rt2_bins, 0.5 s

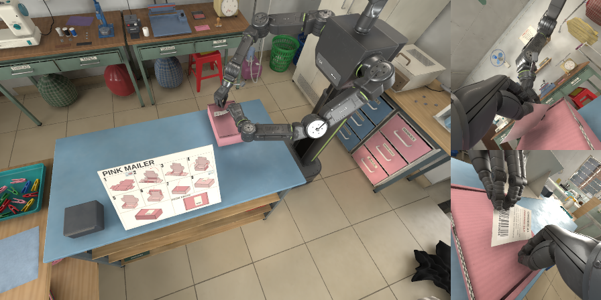R 613 -122 905, -4 9 -100, 89 47 0, 0, tips 13 34 104, 17 42 105, 4 40 104, -11 42 102, -23 44 92. L 584 -38 959, 4 -74 -67, -4 67 -74, 0, tips 13 -35 104, 19 -44 105, 3 -42 106, -10 -41 101, -23 -41 92. Base. Camera 918 670 1777, -22 -49 -84, -95 32 6

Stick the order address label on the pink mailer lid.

0 128 128 128 128 128 128 255 128 128 128 128 128 128 128 128 128 128 128 128 128 128 128 129 128 130 128 128 128 255 128 128 128 128 128 128 128 128 128 128 128 128 128 128 128 128 128 128
